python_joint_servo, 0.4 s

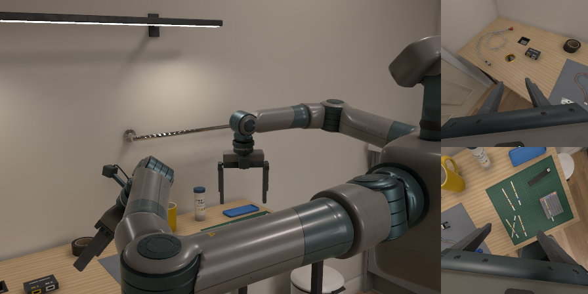R joints 99 17 -94 89 95 -91 117, 638 -38 159, 6 -6 -100, -71 -71 0, 128. L joints 80 80 -73 122 55 -84 71, 594 543 186, 56 32 -77, 50 -87 0, 60. Torso joints 619. Camera -246 976 639, 68 -70 -22, -72 -70 -1
right.servo_j([1.735, 0.299, -1.635, 1.562, 1.650, -1.594, 2.042])
right.gripper.move(0.128)
left.servo_j([1.395, 1.398, -1.269, 2.126, 0.954, -1.461, 1.245])
left.gripper.move(0.060)
torso.move(0.619)

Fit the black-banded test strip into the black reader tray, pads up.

right.servo_j([1.707, 0.305, -1.649, 1.565, 1.624, -1.573, 2.039])
right.gripper.move(0.099)
